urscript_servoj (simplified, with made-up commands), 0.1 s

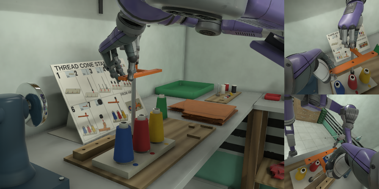R joints 121 3 -74 54 118 -91 -66, 510 98 301, 0 0 -100, -53 85 0, 26, tips 16 24 125, 24 64 125, 6 65 126, -10 40 66. L joints 147 81 -111 132 77 -58 63, 450 219 267, 1 -31 -95, -100 -1 0, 16, tips 15 -30 124, 24 -61 125, 6 -61 126, -10 -43 56. Torso joints 417. Base. Camera 41 734 360, 55 -81 -21, -82 -57 1
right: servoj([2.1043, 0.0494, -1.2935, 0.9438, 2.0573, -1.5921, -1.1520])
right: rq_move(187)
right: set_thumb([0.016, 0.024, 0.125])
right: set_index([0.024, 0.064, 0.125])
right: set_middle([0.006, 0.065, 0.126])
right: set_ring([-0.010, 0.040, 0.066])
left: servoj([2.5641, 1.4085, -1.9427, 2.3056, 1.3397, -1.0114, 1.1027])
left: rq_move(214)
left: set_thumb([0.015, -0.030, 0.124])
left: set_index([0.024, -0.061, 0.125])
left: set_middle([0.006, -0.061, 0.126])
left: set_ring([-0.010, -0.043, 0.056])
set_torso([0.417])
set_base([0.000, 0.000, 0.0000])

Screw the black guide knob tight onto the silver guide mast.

right: servoj([2.0989, 0.1386, -1.3059, 1.1163, 2.0005, -1.4477, -0.9071])
right: rq_move(230)
right: set_thumb([0.016, 0.033, 0.123])
right: set_index([0.024, 0.063, 0.125])
right: set_middle([0.006, 0.061, 0.124])
left: servoj([2.5638, 1.4077, -1.9425, 2.3054, 1.3399, -1.0108, 1.1037])
left: rq_move(253)
left: set_thumb([0.017, -0.042, 0.121])
left: set_index([0.023, -0.055, 0.123])
left: set_middle([0.006, -0.056, 0.124])
set_base([0.000, 0.000, -0.0002])
